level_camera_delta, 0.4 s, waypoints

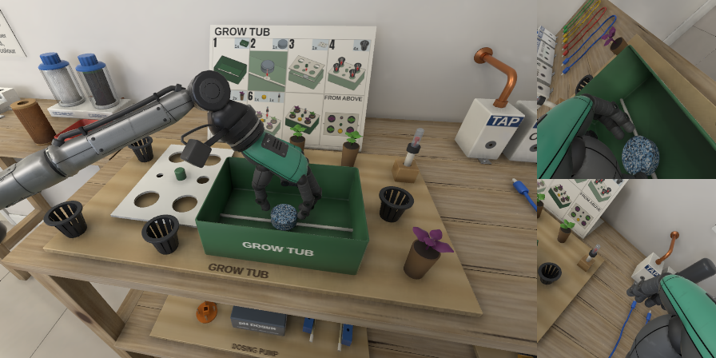R 358 98 191, 0 100 0, 10 0 100, 96, tips 15 -12 123, 21 106 124, 4 106 125, -13 107 122, -28 104 102. L 21 327 322, 3 100 4, -98 2 20, 48, tips 15 -15 125, 24 -78 126, 6 -78 125, -10 -41 66, -21 -39 59. Base. Head 6 29. Camera 389, -1 64 77, 100 2 0

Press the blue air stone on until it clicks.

R500500500 L500494501496500504470t500484500i500514500m500513500r500500500l500500500
